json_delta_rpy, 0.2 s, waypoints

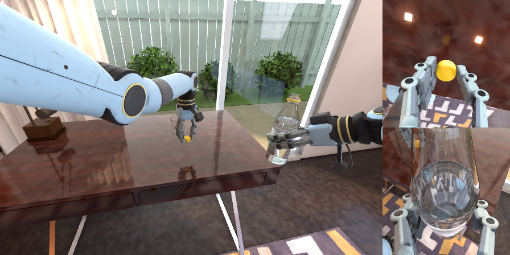R 656 78 178, 20 84 -50, 97 -23 1, 60. L 616 388 86, 0 0 -100, 87 -50 0, 30. Head 34 28. Camera 149 51 444, 73 49 -47, 56 -83 0

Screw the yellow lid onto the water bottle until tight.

{"right": {"position": {"x": -0.9, "y": -0.2, "z": 19.2}, "rotation": {"roll": -0.1, "pitch": 0.0, "yaw": 0.0}, "grip": 0.53}, "left": {"position": {"x": -0.5, "y": -0.1, "z": 19.2}, "grip": 0.00}, "head": {"pan": 0.1, "tilt": 0.0}}
